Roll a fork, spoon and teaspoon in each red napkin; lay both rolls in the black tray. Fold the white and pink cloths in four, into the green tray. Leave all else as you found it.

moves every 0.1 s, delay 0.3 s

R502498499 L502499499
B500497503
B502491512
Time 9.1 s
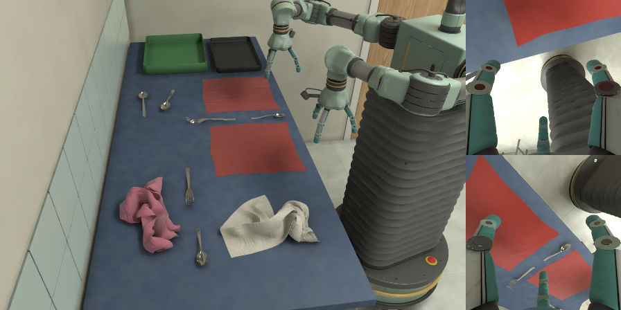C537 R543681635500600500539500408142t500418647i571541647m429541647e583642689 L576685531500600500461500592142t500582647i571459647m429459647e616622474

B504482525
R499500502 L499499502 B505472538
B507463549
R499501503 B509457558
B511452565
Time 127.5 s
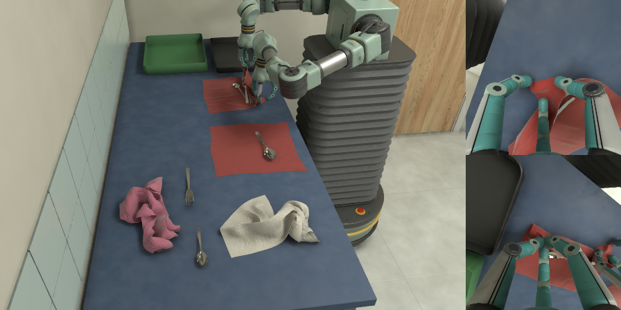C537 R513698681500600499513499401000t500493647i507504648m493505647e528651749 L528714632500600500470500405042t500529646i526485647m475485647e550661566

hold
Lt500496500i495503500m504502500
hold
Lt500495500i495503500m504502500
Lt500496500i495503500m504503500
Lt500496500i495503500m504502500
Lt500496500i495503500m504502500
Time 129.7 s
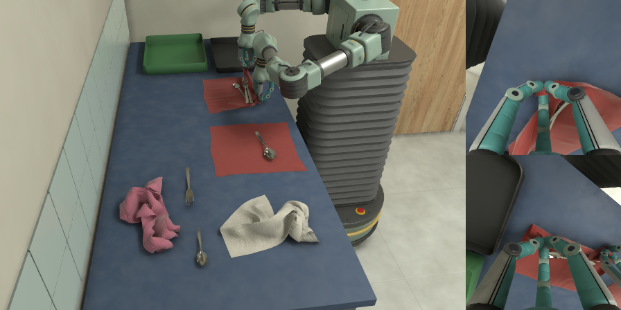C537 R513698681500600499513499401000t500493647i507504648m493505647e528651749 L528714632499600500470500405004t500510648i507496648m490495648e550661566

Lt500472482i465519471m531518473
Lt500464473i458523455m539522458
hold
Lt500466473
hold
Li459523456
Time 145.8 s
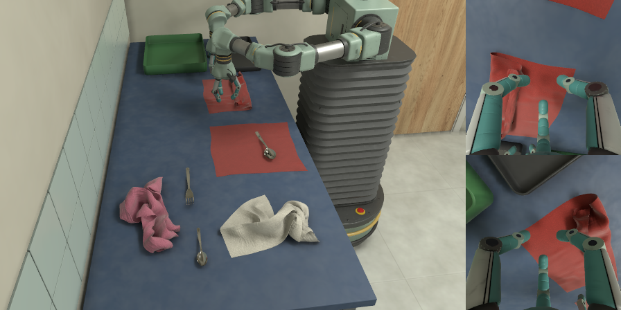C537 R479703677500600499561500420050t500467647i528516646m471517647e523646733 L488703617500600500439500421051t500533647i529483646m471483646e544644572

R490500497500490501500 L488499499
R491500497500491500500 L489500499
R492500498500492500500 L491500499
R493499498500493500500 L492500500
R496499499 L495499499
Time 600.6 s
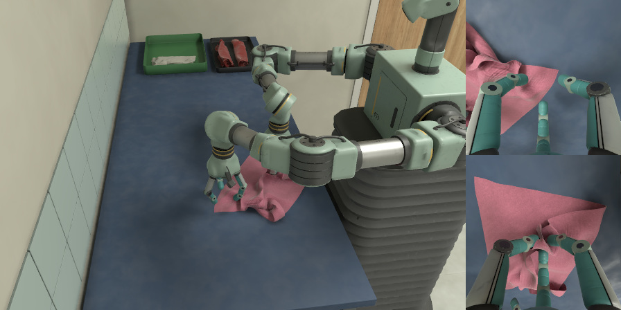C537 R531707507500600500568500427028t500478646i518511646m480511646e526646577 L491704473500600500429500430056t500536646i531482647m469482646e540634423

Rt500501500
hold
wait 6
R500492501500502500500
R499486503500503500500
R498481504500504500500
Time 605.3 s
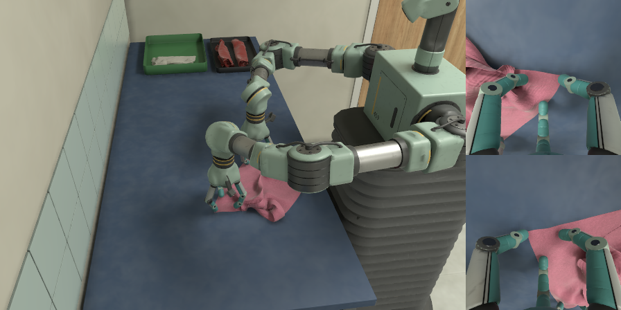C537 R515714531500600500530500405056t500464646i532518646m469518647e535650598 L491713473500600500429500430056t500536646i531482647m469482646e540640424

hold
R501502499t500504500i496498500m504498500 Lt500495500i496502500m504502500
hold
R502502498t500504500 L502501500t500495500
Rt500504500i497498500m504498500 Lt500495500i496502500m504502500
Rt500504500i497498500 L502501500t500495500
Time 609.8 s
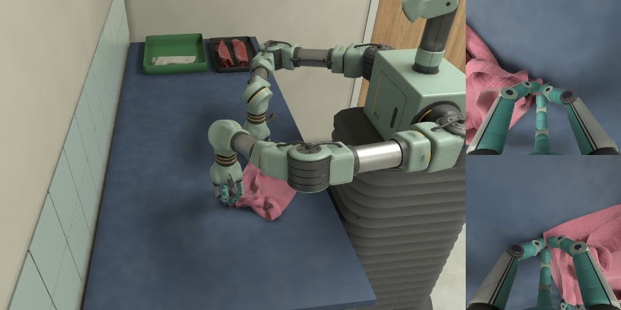C537 R516712528500600500530500405004t500497646i510509646m491510643e534650596 L493712475500600500428500430003t500500646i510491647m490490645e540639424

R502485501 L500484497
R503486501 L501485497
R502490501 L501489497
R502494502
hold
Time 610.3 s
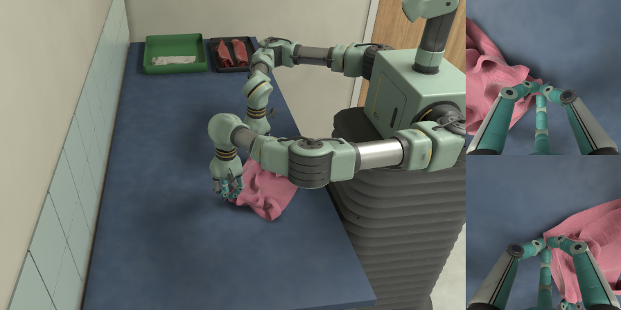C537 R516707528500600500530500405004t500497646i510509646m491511643e533647596 L492707475500600500428500430003t500500646i510491647m490490645e540636424

hold
hold
L500498497
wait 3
R502492500501500500500 L501491498500501501500
R502485499501500501500 L501484500500502501500
R502479499 L502478501500503502500
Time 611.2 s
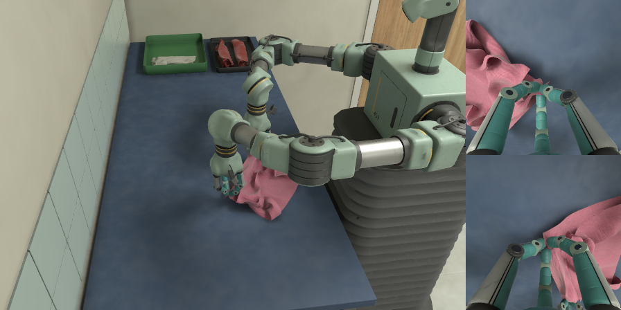C537 R516705528500600500530500405004t500497646i510509646m491511643e533645597 L493705475500600500428500430003t500500646i510491647m490490645e540634424

R502477499501499501500 L503477502500503502500
R501475499501499502500 L503475501501504502500
R501474499501499503500 L502474501501504502500
R501472500502499503500 L502472500501504503500
R501470500502499503500 L502470501501505504500
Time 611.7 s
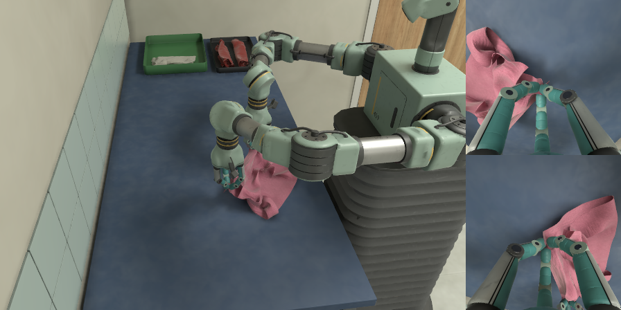C537 R516698528498600500531501405004t500497646i510509646m492510643e533641596 L493698476498600501426499433002t500500646i510491647m490490645e541630423

R501468500502498504500 L502467501501505505500
R501466500502498505500 L502466501502505505500
R500464501503498506500 L502464500502506506500
R500461501504498507500 L502462500502506507500
R500459501504497508500 L501459500502506508500
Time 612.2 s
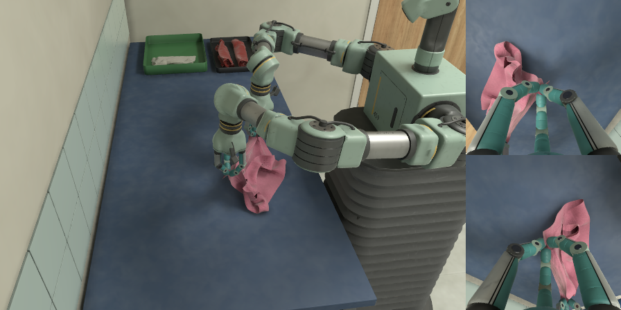C537 R515685528493600503533505406003t500497646i510509646m492510643e533632595 L493685477492600503421496438002t500500646i510491647m491490645e542623421

R500457501504497508500 L501457501503506509500
R499456501504498509500 L501456501503506510500
R499455502504498509500 L501455501503506510500
R499455502505499509500 L499454502502505510500
R498454502504499509500 L498453502502505509500
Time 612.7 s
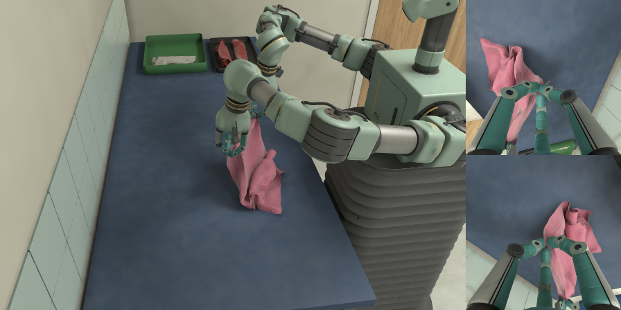C537 R514667529481598508535514408003t500497646i510509646m492510643e534618594 L493667478481598508417488446002t500500646i509491647m491490645e546613417

R497454503504499509500 L497454503502505509500
R495453504504499508500 L496454503502505509500
R494455504504499508500 L494455503501505509500
R493456504504500508500 L493456503501504509500
R492459504504500508500 L492459504501504508500
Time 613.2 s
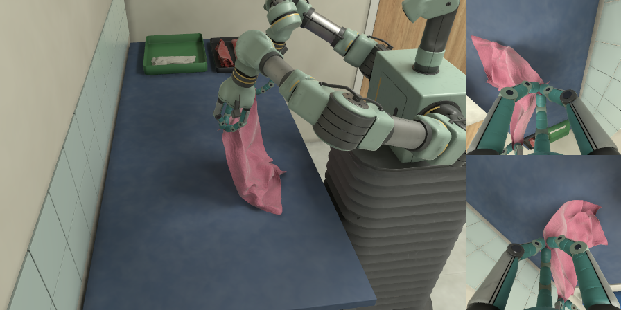C537 R512646530467593513534525410003t500497646i510509646m492510643e539602591 L491646479467593514415477452002t500500646i509491647m491490645e551603415

R491461504503500507500 L491461504502503508500
R491465504503499506500 L491465504502502507500
R491468505503500506500 L490468505501502507500
R490472505502500506500 L490472505501502506500
R489475506502500505500 L489475505501501505500
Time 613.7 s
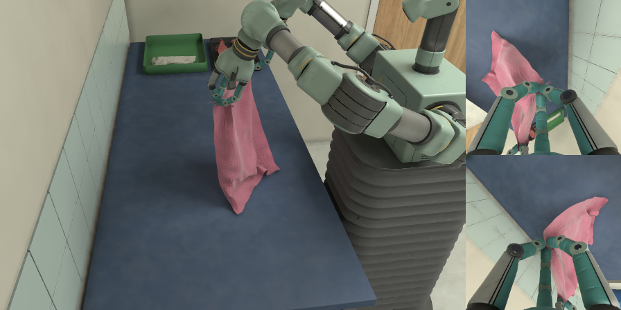C537 R507625532456588518531535412003t500497646i510509646m492510643e548586589 L486625481455588519416467457002t500500646i509491647m491490645e555594418

R487478506502500504500 L487478505501501505500
R486480506502500504500 L486480506501501504500
R485482506501500504500 L485482506501500504500
R486483507501500503500 L486483506501500504500
R486484507501500503500 L486484506
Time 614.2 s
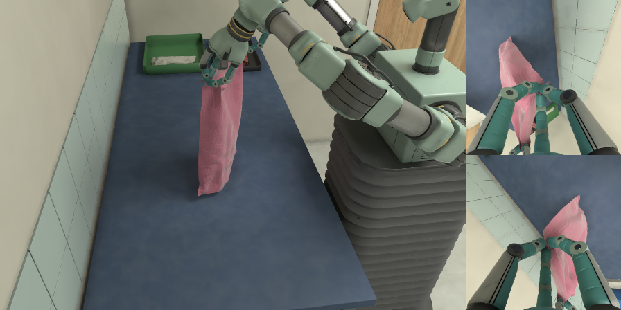C537 R502615535450584521529539413003t500497646i510509646m492510643e551582588 L481615484450584521418461458002t500500646i509491647m491490645e555591422

R487486506501500503500 L487486505501500503500
R492490503 L492491503
R497495501501500501500
hold
hold
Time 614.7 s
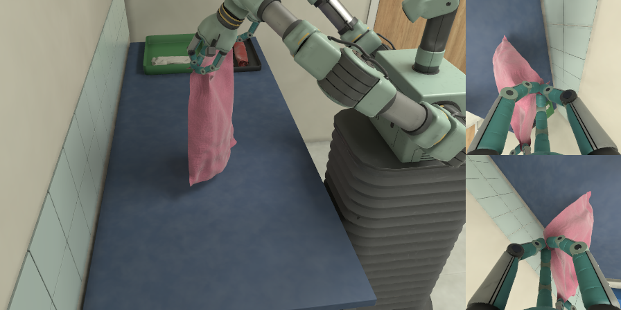C537 R495608538446581522527542413003t500497646i510509646m492510643e553579587 L473608487446581522420458458002t500500646i509491647m491490645e554589430

hold
hold
hold
hold
hold
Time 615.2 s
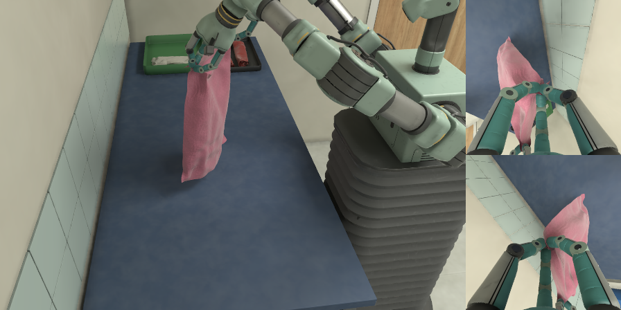C537 R494608538446581523527542414003t500497646i510509646m492510643e553579587 L473608487446581523420458458002t500500646i509491647m491490645e554589431

hold
hold
hold
hold
hold
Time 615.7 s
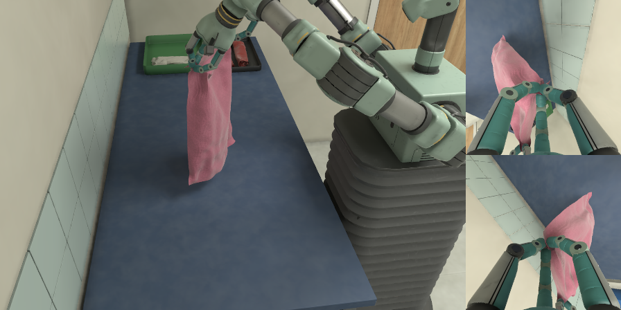C537 R494608538446581523527542414003t500497646i510509646m492510643e553579587 L473608487446581523420458458002t500500646i509491647m491490645e554589431

hold
hold
hold
hold
hold
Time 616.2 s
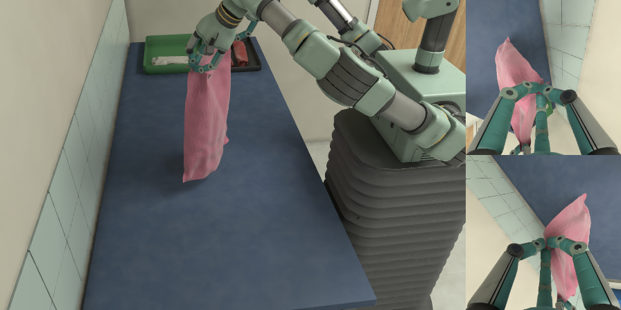C537 R494608538446581523527542414003t500497646i510509646m492510643e553579587 L473608487446581523420458458002t500500646i509491647m491490645e554589431

hold
hold
hold
hold
hold
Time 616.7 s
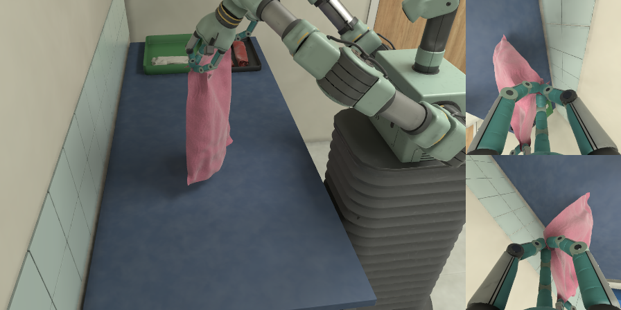C537 R494608538446581523527542414003t500497646i510509646m492510643e553579587 L473608487446581523420458458002t500500646i509491647m491490645e554589431

hold
hold
hold
hold
hold
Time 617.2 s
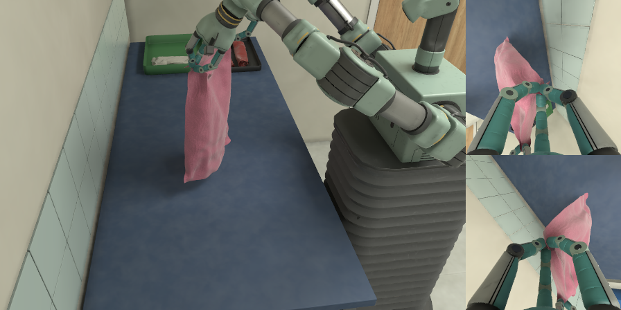C537 R494608538446581523527542414003t500497646i510509646m492510643e553579587 L473608487446581523420458458002t500500646i509491647m491490645e554589431

hold
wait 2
R495499503500500501500 L495499502500500501500
R489499505501500502500 L488499505500500502500
R484500507501500502500 L484501507
R484501507501500502500 L485502506501500502500
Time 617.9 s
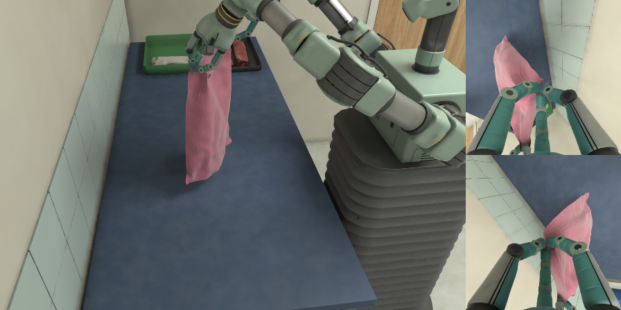C537 R494608538446581523527542414003t500497646i510509646m492510643e553579587 L473608487446581523420458458002t500500646i509491647m491490645e554589431

R487502506 L487502505
R490503504 L490502504
R494503503500500501500 L494503502
R497505502 L497505501500500501500
R500509500 L501510499
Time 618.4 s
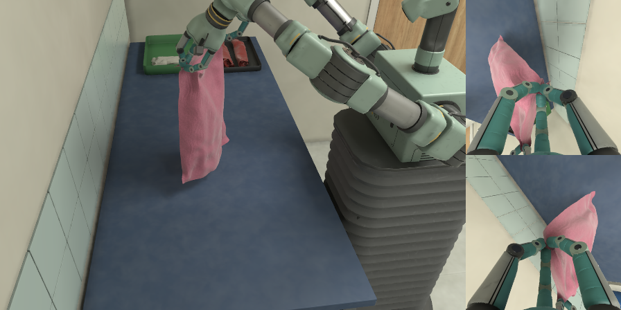C537 R487609541444579523526544414003t500497646i510509646m492510643e551581588 L465609490444579523421457457002t500500646i509491647m491490645e551591439

R503513498500500500500 L504514498500500500500
R507515497500500499500 L507516496499500499500
R510515495499500498500 L510515495499500498500
R515513494499500497500 L515513493499500498500
R519512492499500497500 L519512491499500497500
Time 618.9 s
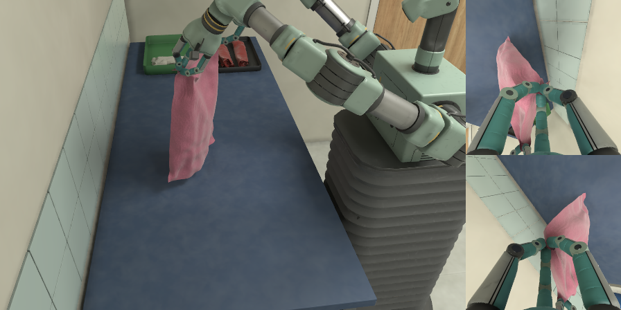C537 R485613542443579523526544414003t500497646i510509646m492510643e550584589 L464613491443579524421456458002t500500646i509491647m491490645e550593438

R522511491499500497500 L522512490499500497500
R522512491499500497500 L522512490499500497500
R522512491499500496500 L522513490498500496500
R522513491499500496500 L522513491498500496500
R522514491498500496500 L522514491498500496500
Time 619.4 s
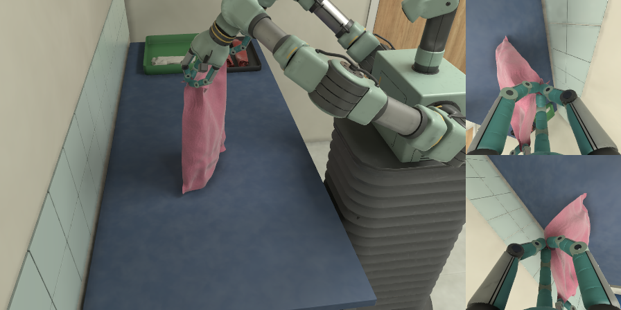C537 R492620539446582522528541413003t500497646i510509646m492510643e549586590 L470620488446581522419458458002t500500646i509491647m491490645e550595429

R523514491498500496500 L523514490499500496500
R524514491498500496500 L523515490499500496500
R524515491499500496500 L524514490499500496500
R524515491499500496500 L523515490498500496500
R523515491499500496500 L523515490498500496500
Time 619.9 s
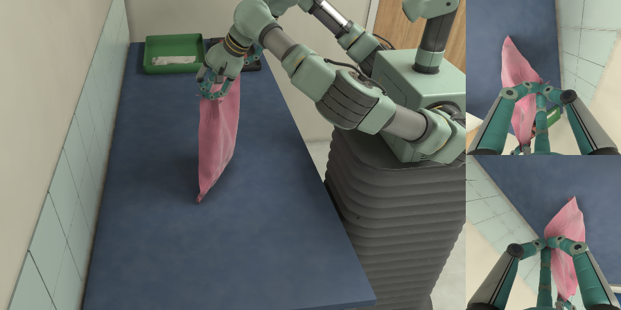C537 R501626535451585520530538412003t500497646i510509646m492510643e548588591 L480627484451585520417462459002t500500646i509491647m491490645e553596420

R523515491498500496500 L523516490498500496500
R522516491498500496500 L522516491498500496500
R522516491499500496500 L521516491498500496500
R521516492499500496500 L521515492498501496500
R521515492499500496500 L521515491499501496500
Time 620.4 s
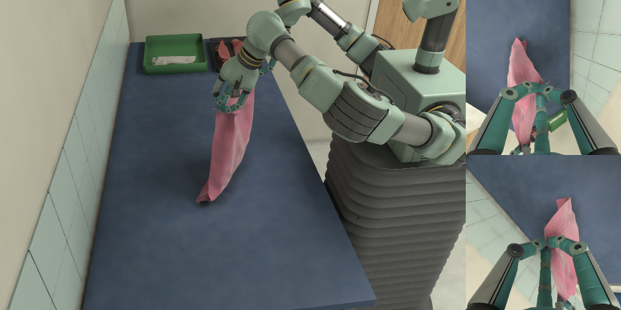C537 R513635531457589518532533411003t500497646i510509646m492510643e544591589 L492635480457588518415466460002t500500646i509491647m491490645e555598411

R520514492498500496500 L520515492499500496500
R519514493498500497500 L519515492499500496500
R518514493499500497500 L518514493498500497500
R517513494499500497500 L517513493498500497500
R517512494499500496500 L516512494498500497500
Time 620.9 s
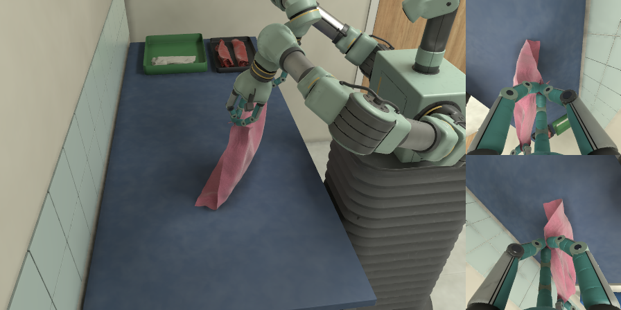C537 R521642527462591516534530411003t500497646i510509646m492510643e541595587 L500642476462591516413470461002t500500646i509491647m491490645e557600406

R515511494 L515511494499500497500
R515511495499500497500 L515511494499500497500
R514510495499500497500 L514510494499500497500
R513510496499500497500 L513510495
R512509496499500498500 L512509496499500498500
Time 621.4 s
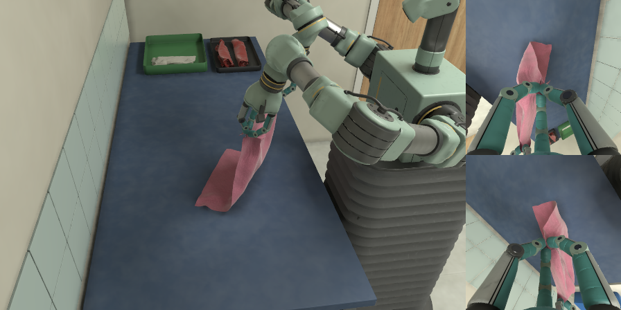C537 R528648524466593514535526410003t500497646i510509646m492510643e538599584 L507649473466593514412474461002t500500646i509491647m491490645e558602402

R512509496499500498500 L511508496499500498500
R511508496499500498500 L511508496499500498500
R511508497499500498500 L511508496499500498500
R510507497499500498500 L510507496499500498500
R510507497499500498500 L509506497499500498500
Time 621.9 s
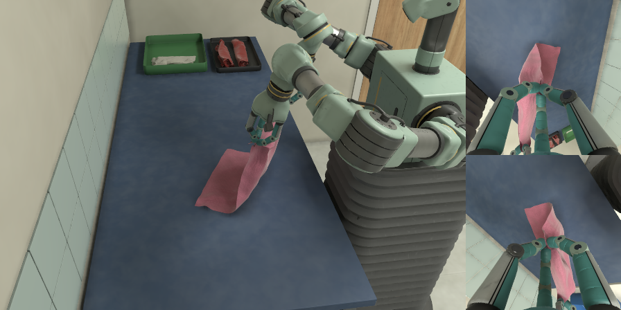C537 R534654522470595513536524410003t500497646i510509646m492510643e535603582 L513654471470594513411477462001t500500646i509491647m491490645e559604399

R507504498 L507504498
hold
hold
hold
hold
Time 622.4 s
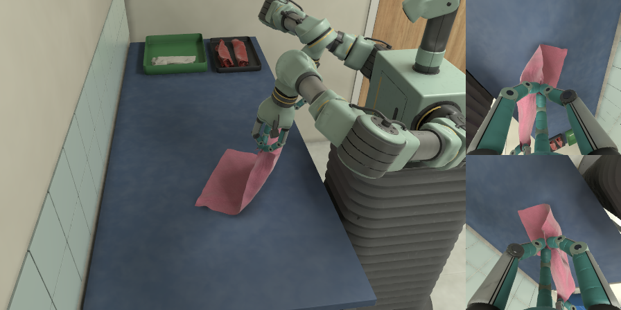C537 R538657520473596511537521409003t500497646i510509646m492510643e533607579 L517657469473595512410479462001t500500646i509491646m491490645e560606398

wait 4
R505502499500499499500 L507502498499499499500
R508506499499498498500 L512506496498498498500
R510508498499497497500 L515508495498498497500
R509509499499497497500 L515509495498498497500
R507509499499497497500 L513509496499498497500
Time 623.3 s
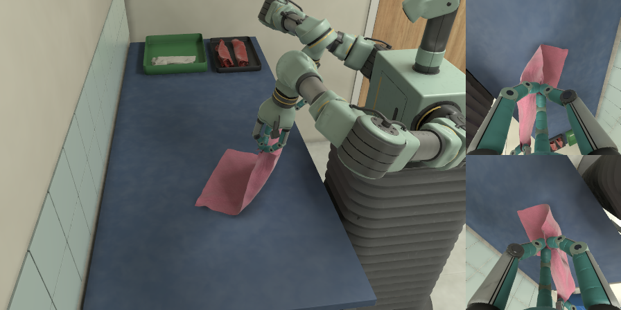C537 R539658520473596511537521410003t500497646i510509646m492510643e532608579 L518658469473596511410479462001t500500646i509491646m491490645e560606397

R506510500498497497500 L512510497498498497500
R504510500498498496500 L509510498498499496500
R503511500498498495500 L507511499498499496500
R501512500499499495500 L504512499498499495500
R500514501498499495500 L502513500498499495500
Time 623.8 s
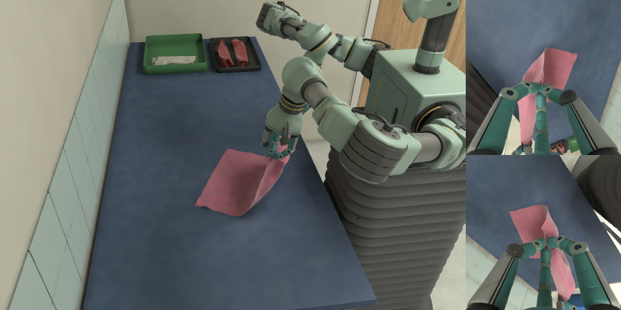C537 R542662519477597508542517411003t500497646i510509646m492510643e531612579 L523662467477597508410482459001t500500646i508491646m491490645e560607396

R495515503498500494500 L496515502498500494500
R489516505498500494500 L490516504498500493500
R484514506498500495500 L484514506498500494500
R482511507499500496500 L482511506
R479507508 L479507507499500498500
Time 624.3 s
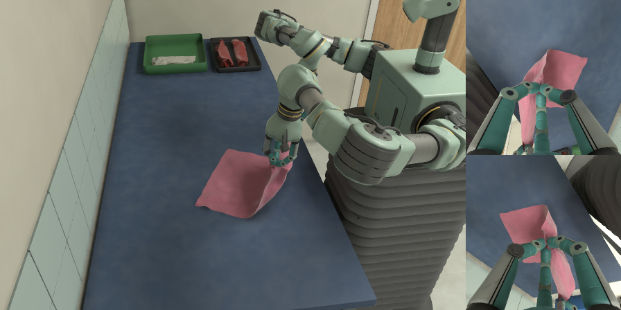C537 R542669519485599505545511411003t500497646i510509646m492510643e529619582 L525669466485599505410488459001t500500646i508491646m491490645e558610398

R477505508500500499500 L477505507
R476506508 L476505508
R475507509499500499500 L475507508500500500500
R475508509 L475508508
R475509509 L475510508500500500500
